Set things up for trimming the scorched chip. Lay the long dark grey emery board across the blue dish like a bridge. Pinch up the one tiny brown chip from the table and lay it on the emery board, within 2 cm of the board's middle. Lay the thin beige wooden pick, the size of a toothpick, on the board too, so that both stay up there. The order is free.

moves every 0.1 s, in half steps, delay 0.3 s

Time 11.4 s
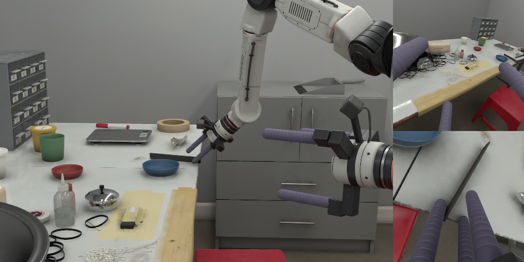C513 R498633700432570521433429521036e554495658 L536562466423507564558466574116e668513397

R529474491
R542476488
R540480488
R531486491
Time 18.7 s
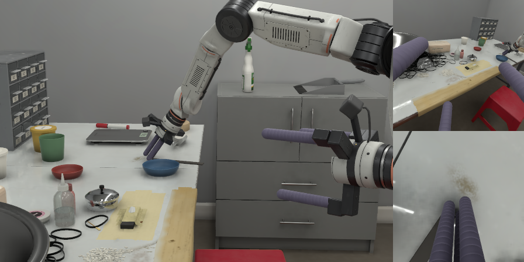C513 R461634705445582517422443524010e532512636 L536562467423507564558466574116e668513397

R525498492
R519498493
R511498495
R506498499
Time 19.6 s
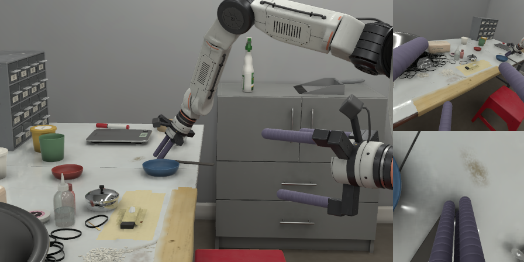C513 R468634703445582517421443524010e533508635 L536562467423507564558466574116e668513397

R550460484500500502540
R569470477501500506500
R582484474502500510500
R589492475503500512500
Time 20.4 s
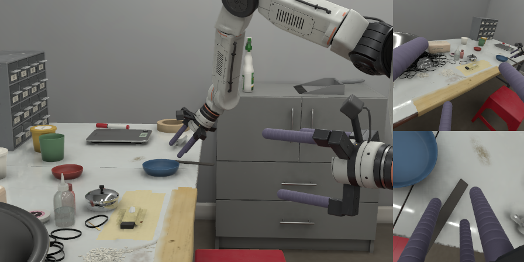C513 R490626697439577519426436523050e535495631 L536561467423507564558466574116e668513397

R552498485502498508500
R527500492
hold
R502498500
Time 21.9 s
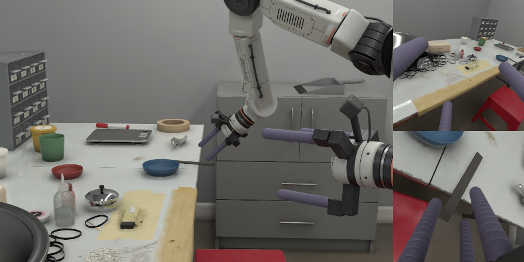C513 R509626691432571520432429520050e536495633 L536562467423507564558466574116e668513397

R499526504500496500500
R499530504500494500500
R499526502
R500520502
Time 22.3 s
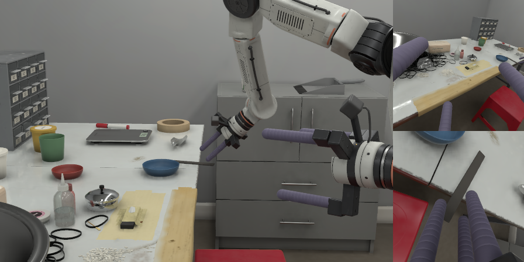C513 R509630691432571519432429519035e536498636 L536562467423507564558466574116e668513397

R500512500
R500506500
R502502500
hold
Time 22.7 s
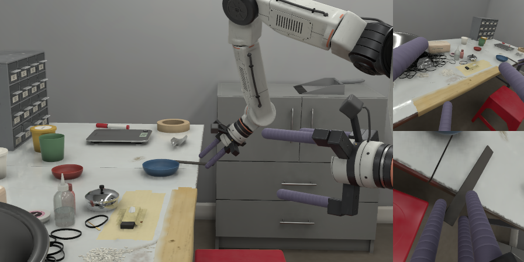C513 R508635692432571518431430518035e536502640 L536561467423507564558466574116e668513397

hold
R502498500500498500495
R501498498
hold
hold
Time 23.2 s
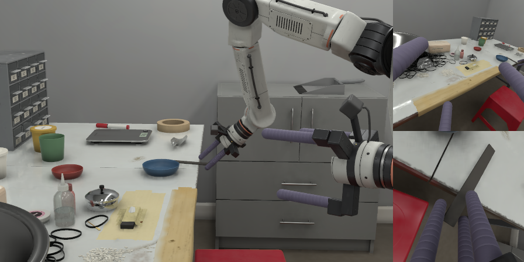C513 R508636692432571518431430518035e536503640 L536562467423507564558466574116e668513397

R502496500500500500490
hold
R502498500
hold
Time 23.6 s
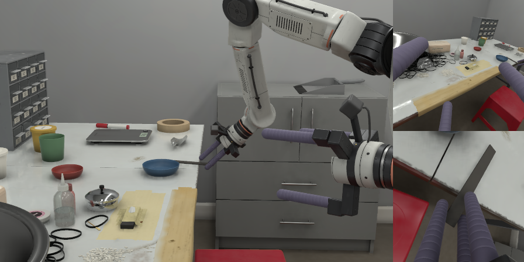C513 R508636692432571517431430517027e536503640 L536562467423507564558466574116e668513397

hold
R502498500500500502505
hold
hold
hold
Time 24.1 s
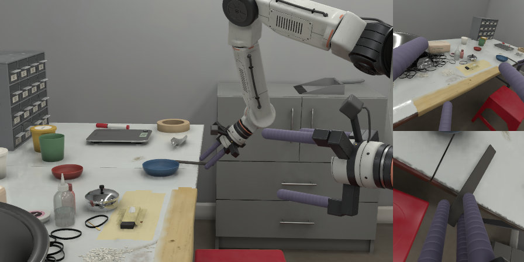C513 R508636692432571518431429517025e536503640 L536562467423507564558466574116e668513397

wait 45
R502496500
R502494500
R502490500
R502488500
R502484500
R501480498500502500500
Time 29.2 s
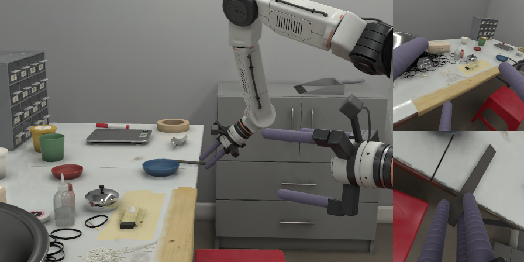C513 R508635692431571518432429517025e537502640 L536562467423507564558466574116e668513397

R499478496500504500500
R497478495500506500500
R494478491500508500500
R489478488500512500500e491482463
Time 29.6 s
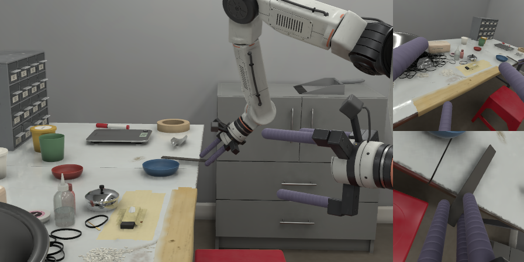C513 R508632692432571518432429518025e536500637 L536561467423507564558466574116e668513397

R486478483500514500500e489482455
R483478479500518500500
R480480478500522500500
R477482475500524500500
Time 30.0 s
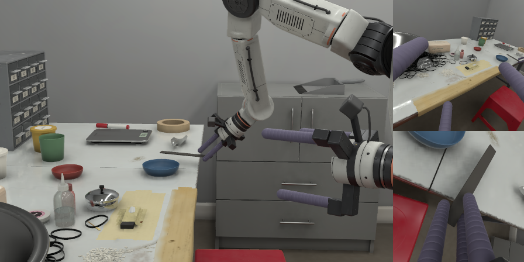C513 R506628689433571523433430523025e535495630 L536562467423507564558466574116e668513397

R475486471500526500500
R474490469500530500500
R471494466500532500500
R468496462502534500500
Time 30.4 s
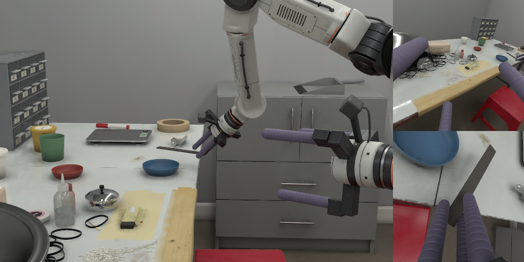C513 R501624684438571534438430535025e533490618 L536562467423507564558466574116e668513397

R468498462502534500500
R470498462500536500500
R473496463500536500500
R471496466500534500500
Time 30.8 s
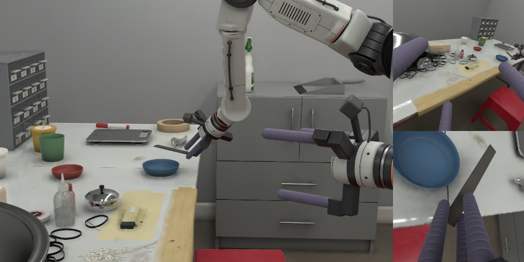C513 R494623676449571548448429548025e530491599 L536562467423507564558466574116e668513397

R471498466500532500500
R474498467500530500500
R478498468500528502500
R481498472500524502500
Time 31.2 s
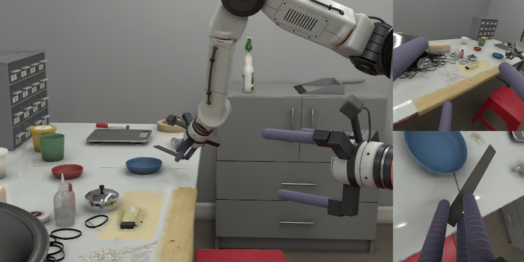C513 R487623668463571560463430561025e530498575 L536562466423507564558466574116e669514397

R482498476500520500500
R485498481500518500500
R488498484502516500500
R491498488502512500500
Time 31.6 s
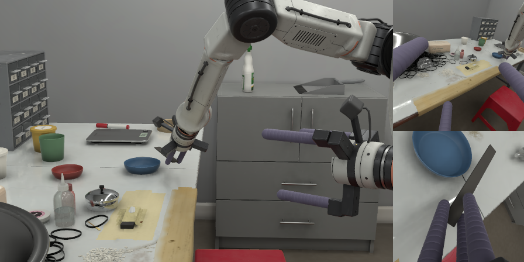C513 R481623661475571566476429567025e534513555 L536562466423507564558466574116e669514397

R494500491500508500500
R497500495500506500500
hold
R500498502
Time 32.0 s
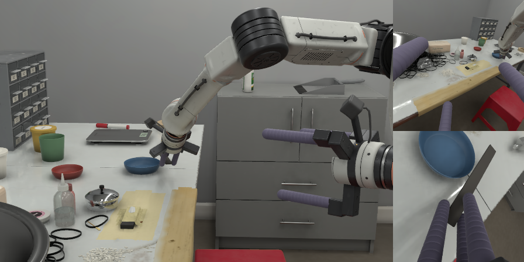C513 R478623657483571569483429568025e536523547 L536562466423507564558466574116e669514397

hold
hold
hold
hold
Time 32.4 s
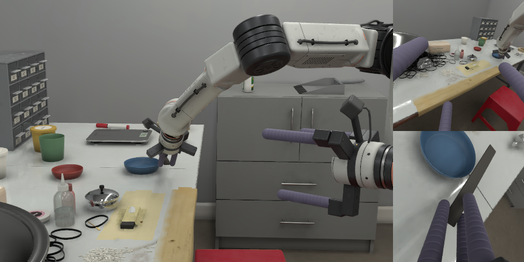C513 R478623656485570569484429569025e537524546 L536562466423507564558466574116e669514397

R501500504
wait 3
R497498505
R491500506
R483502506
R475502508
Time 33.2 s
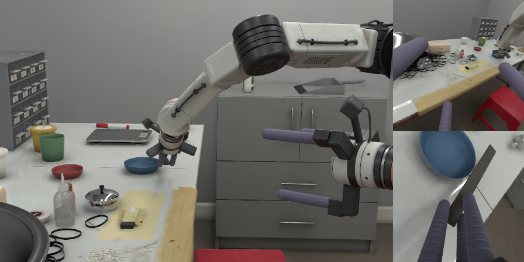C513 R478623656485570569484429569025e536524547 L536562466423507564558466574116e669514397

R467504510
R464506511
R462504511
R463504509
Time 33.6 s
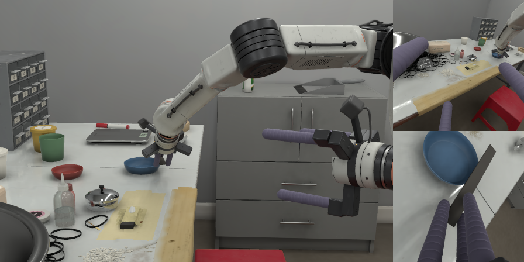C513 R473624658485570569484429569025e535528549 L536562466423507564558466574116e669514397

R469506509
R477508508
R487510505
R494510501
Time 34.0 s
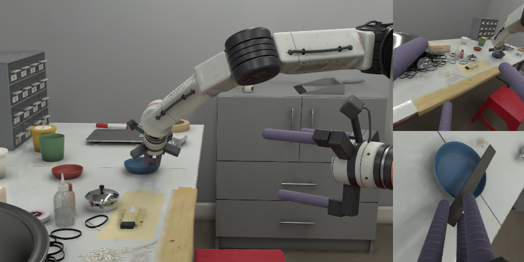C513 R464625660485570569484429569025e532532554 L536562466423507564558466574116e669514397

R498510500
R500508500
hold
R502500501
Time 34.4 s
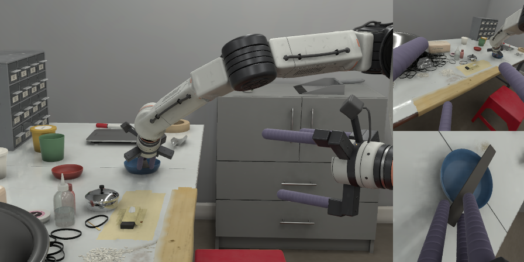C513 R461628661485570569484429569025e531535555 L536562466423507564558466574116e669514397

hold
hold
hold
R502498501498500500510
R502498501498500500504
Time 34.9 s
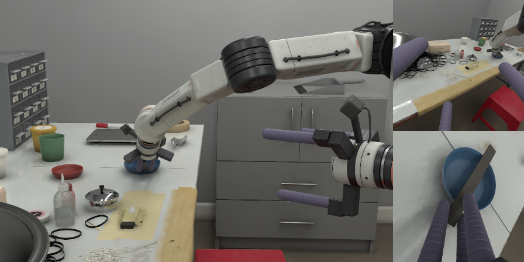C513 R461629661485570569484429569025e531536556 L536562466423507564558466574116e669514397

R502498501500500500509
hold
R500500500
hold
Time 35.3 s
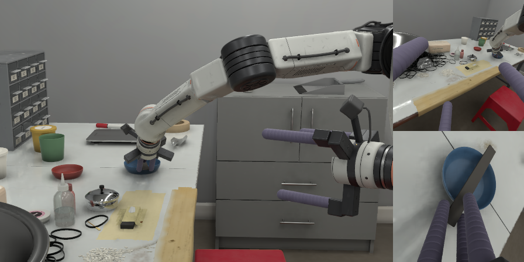C513 R461629661485571569485429569032e531535556 L536562466423507564558466574116e669514397

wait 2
R502496501
R502492501
R503484497
R502476493
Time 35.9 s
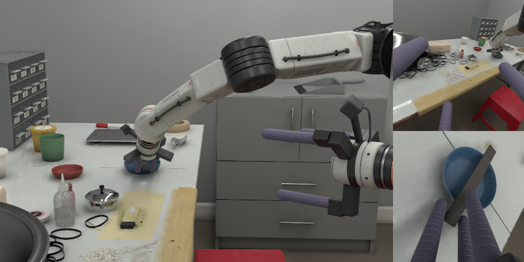C513 R461629661485571569484429569035e531535556 L536562466423507564558466574116e669514397

R504464489500500500525
R506450484
R507442480
R508442475
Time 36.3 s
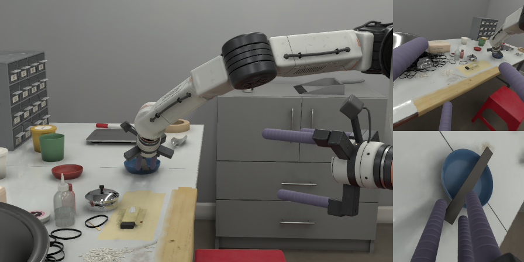C513 R461626660484571569484429569035e532533555 L536562466423507564558466574116e669514397

R507452480
R505468486
R503482495
R502492500
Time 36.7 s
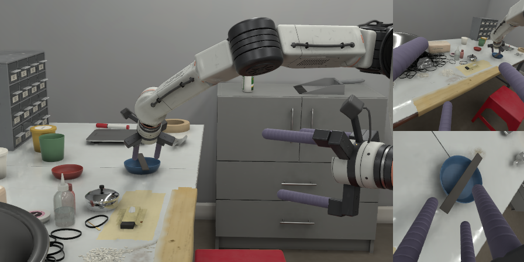C513 R463613654484571569484429569060e535523548 L536562466423507564558466574116e669514397

hold
hold
R501500494500498500505
R499500486500494500500
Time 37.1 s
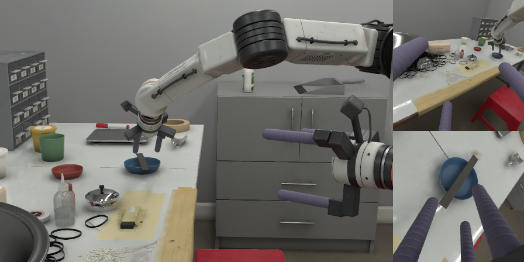C513 R463610653485571569484429569060e536521547 L536562466423507564558466574116e669514397

R499498478500488500500
R498498467500482500500
R498500455500476500500
R496500448500472502500
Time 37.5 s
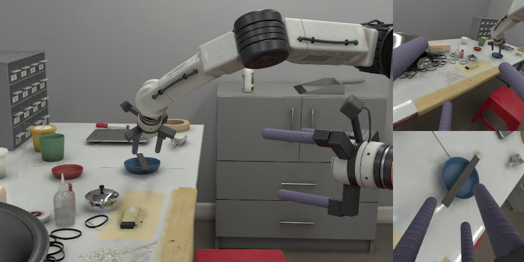C513 R463610651482571568482429568065e538520546 L536562466423507564558466574116e669514397

R495502437499468502500
R494502432498466500500
R493502430500464498500
R495502429500462500500
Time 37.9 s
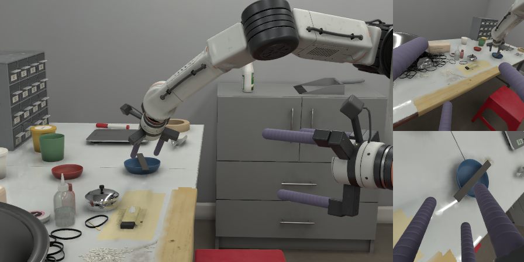C513 R461610640469570564469429563065e543511541 L536562466423507564558466574116e669514397

R495502427498462500500
R495502427498464500500
R493504428498464500500
R489506429498464500500e496462534
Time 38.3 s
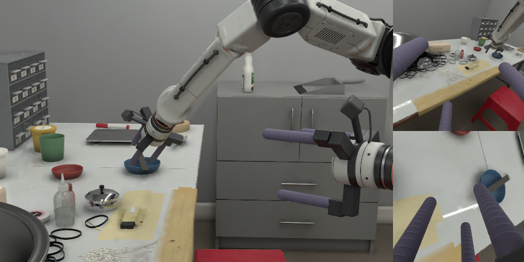C513 R460611623452570553453429552065e546497544 L536562466423507564558466574116e669514397

R487510429498464499500e491474533
R485514430498462499500
R479514431498462500500
R478518433498462500500
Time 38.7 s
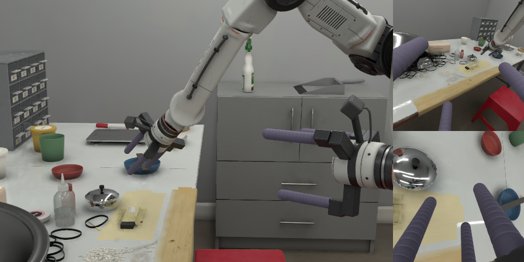C513 R458612606440571537440429537065e546488551 L536561466423507564558466574116e669513397

R476520436498462500500
R474522436498464500500
R474522436498464500500
R474522436498464500500e472520540
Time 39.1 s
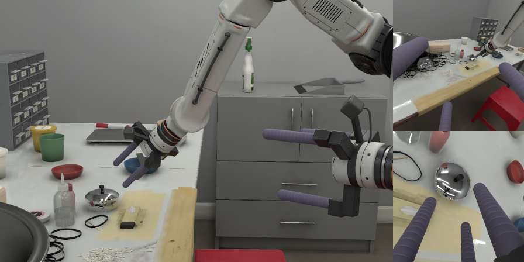C513 R453616590432571518431430518065e542486560 L536562466423507564558466574116e669513397

R478522442500466500500
R482520449500470500500
R486512458498474500500
R490510467498480500500
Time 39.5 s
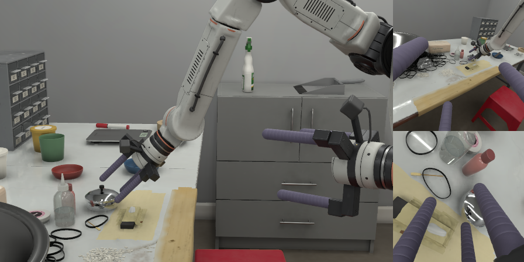C513 R447621576429571499429429499065e537489568 L536562466423507564558466574116e669513397

R492508477498486500500
R496504484498490500500
R499500494
hold
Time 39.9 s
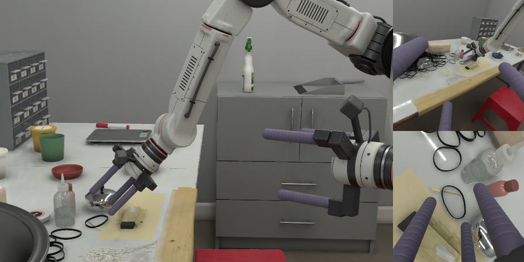C513 R444624566431571486431429487065e533492574 L536562466423507564558466574116e669513397

hold
R496504499500500500473
R487512497
R480520494
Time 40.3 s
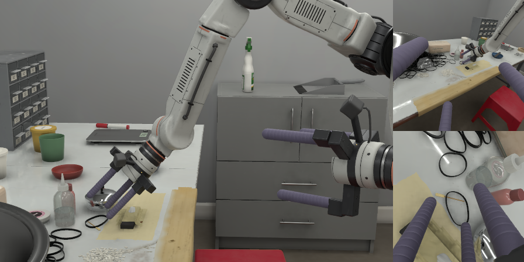C513 R443625565431571483431429485065e533492576 L536562466423507564558466574116e669513397

R478522493
R483520496
R494514499
R500508502
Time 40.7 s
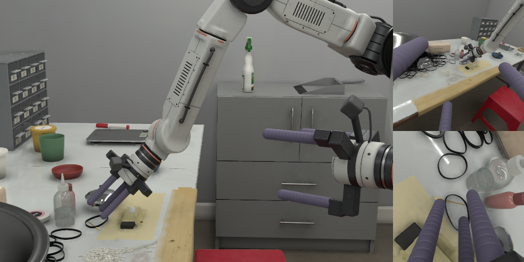C513 R440628563431571483431429485038e530497575 L536562466423507564558466574116e669513397

R500506502
R500506502
R500506502
R502504501
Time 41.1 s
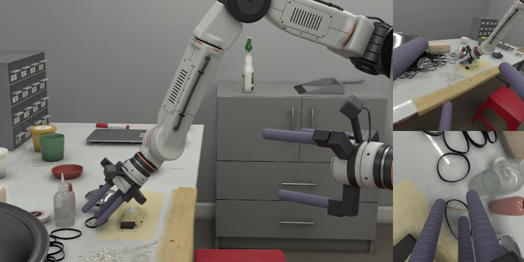C513 R438632563431571483431429485038e529500575 L536562466423507564558466574116e669513397

R502504501
hold
hold
R502504500500496500503
